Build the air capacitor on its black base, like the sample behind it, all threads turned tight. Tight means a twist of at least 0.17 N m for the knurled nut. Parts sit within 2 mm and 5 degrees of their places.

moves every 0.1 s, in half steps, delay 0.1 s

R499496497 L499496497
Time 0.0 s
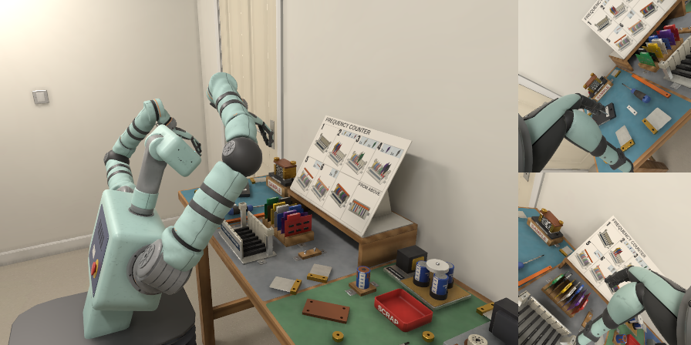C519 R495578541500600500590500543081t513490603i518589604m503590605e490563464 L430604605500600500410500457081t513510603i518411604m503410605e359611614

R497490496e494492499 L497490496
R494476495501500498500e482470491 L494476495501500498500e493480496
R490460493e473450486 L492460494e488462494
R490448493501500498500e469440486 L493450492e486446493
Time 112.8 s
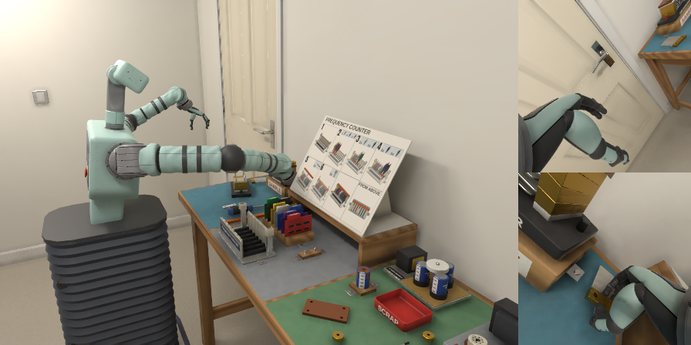C519 R539660620500600500594500535007t515524591i515551592m505537562e475592554 L417613763500600500404500474066t513500605i518421605m503421605e335598726

Rt500501499i500499499
Rt500504498i500497498m500500498
Rt501507497i501496497m500500497
hold
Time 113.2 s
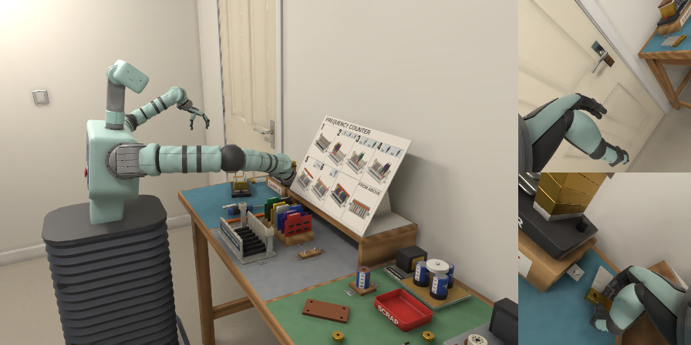C519 R539660620500600500594500535006t515525590i515550591m505537561e475592554 L417613763500600500404500474066t513500605i518421605m503421605e335598726

Rt500506498i501493497m500500497
Rm500500497
hold
Rm500500497
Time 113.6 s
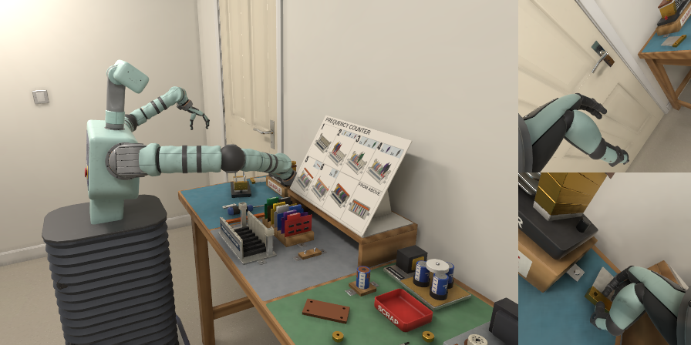C519 R539660620500600500594500535006t515525590i515550592m505537557e475592554 L417613763500600500404500474066t513500605i518421605m503421605e335598726

R499498497501500498500t500503499i501497499m500500499
R499498497501500494500t500500499i500500499m500500501
R497500496504502487500t500499500i500501500m500500502
R497502496509502478500t500498500i500502500
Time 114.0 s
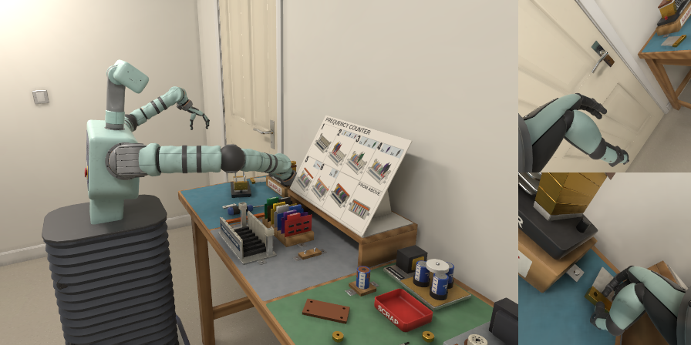C519 R539660620504600501594496534006t515525590i515550592m505537557e475592553 L417613763500600500404500474066t513500605i518421605m503421605e335598726

R496502498508500479500t500497500i500502500
Ri500502500
Ri499502500
Rt500501500
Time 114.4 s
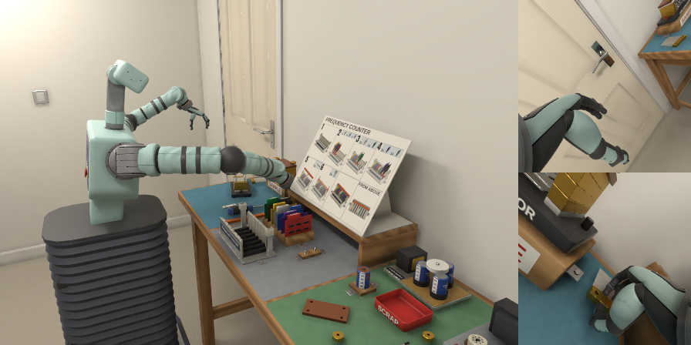C519 R539661621514599505593485534010t515522590i515552591m505537558e476592551 L417613763500600500404500474066t513500605i518421605m503421605e335598726

Ri499502501
Rt500504501i500501501m500500505
Rt500505501
hold
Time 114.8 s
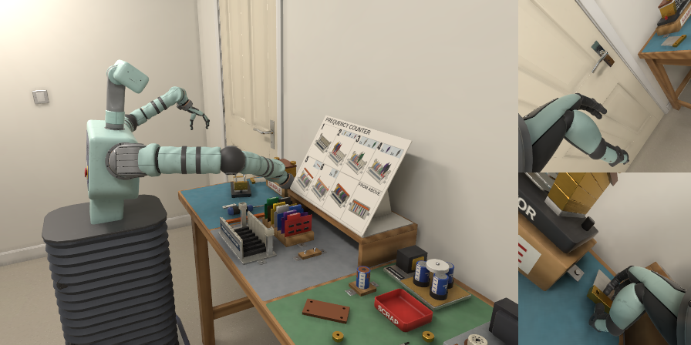C519 R539661621514599505593485534008t515524591i515553591m505536560e476592551 L417613763500600500404500474066t513500605i518421605m503421605e335598726

hold
R499498497t500500498i500498499
Rt500502497i501495498m500500498
Rt500504497i501494497m500500497
Rt500505498i501495498
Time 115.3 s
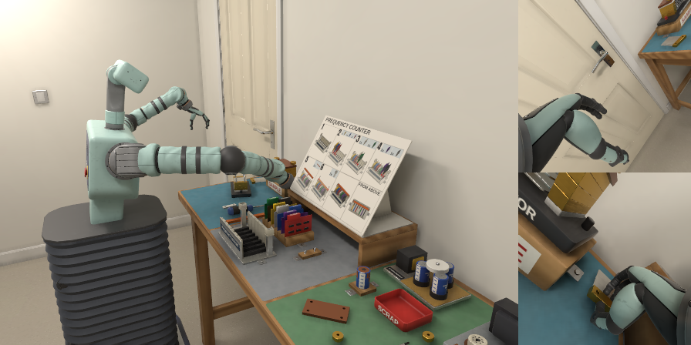C519 R539661621514599505593485534006t515526590i515552591m505537561e476592551 L417613763500600500404500474066t513500605i518421605m503421605e335598726

Rt500506498m500500497
Rm500500497
hold
Ri501495499m500500497
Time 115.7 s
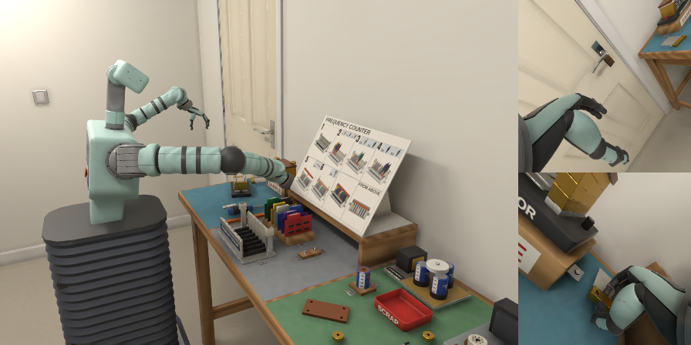C519 R539661621514599505593485534006t515526590i515552590m505537557e476592551 L417613763500600500404500474066t513500605i518421605m503421605e335598726

hold
R494496495
R480494490t501507497m500500498
R470492488
